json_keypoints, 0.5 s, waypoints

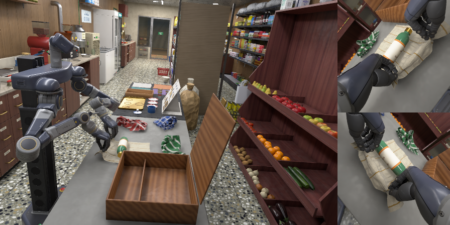R 344 -165 53, 0 0 -100, 93 37 0, 0, tips 13 39 125, 21 49 125, 4 49 125, -13 47 121, -28 49 110. L 348 -7 53, 0 0 -100, -93 37 0, 0, tips 17 -50 122, 21 -63 125, 4 -56 125, -13 -56 122, -28 -58 109. Base. Camera 664 -1398 745, 4 94 -33, 100 -1 8
{"right": {"points": [345.0, -166.1, 172.8, 335.2, -169.2, 52.8, 353.8, -161.8, 52.8], "thumb": [13.5, 39.0, 124.8], "index": [21.1, 48.7, 125.1], "middle": [4.2, 48.7, 125.5], "ring": [-12.5, 47.0, 121.2], "little": [-27.6, 49.2, 109.6]}, "left": {"points": [347.9, -6.6, 172.9, 338.6, -3.0, 52.9, 357.1, -10.4, 52.9], "thumb": [16.8, -50.5, 122.2], "index": [21.4, -62.9, 124.5], "middle": [4.4, -56.4, 124.7], "ring": [-12.6, -56.1, 122.0], "little": [-28.0, -58.3, 109.4]}, "base": [0.0, 0.0, 0.000]}

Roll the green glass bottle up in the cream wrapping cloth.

{"right": {"points": [361.8, -166.7, 196.3, 352.1, -170.0, 76.3, 370.7, -162.6, 76.3], "thumb": [20.6, 81.1, 100.5], "index": [18.4, 25.9, 113.1], "middle": [4.9, 37.0, 119.1], "ring": [-12.5, 46.8, 121.1]}, "left": {"points": [363.8, -5.3, 196.4, 354.4, -1.6, 76.4, 373.0, -9.1, 76.4], "thumb": [20.8, -81.5, 102.1], "index": [20.1, -45.0, 117.7], "middle": [4.7, -46.9, 120.3], "little": [-28.0, -58.4, 109.4]}, "base": [0.0, 0.1, 0.000]}
